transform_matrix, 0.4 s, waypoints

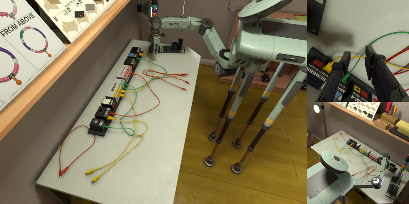R 769 -164 114, 8 -7 -99, -68 73 -10, 30. Base. Camera 353 1127 984, 21 -64 -73, -95 -31 -1
matrix: -0.729 -0.680 0.077 0.769 -0.684 0.726 -0.069 -0.164 -0.009 -0.103 -0.995 0.114; gripper: 0.030
base: 0.000 0.000 0.000

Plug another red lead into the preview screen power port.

matrix: -0.030 -0.996 0.078 0.687 -1.000 0.030 0.000 -0.142 -0.003 -0.078 -0.997 0.110
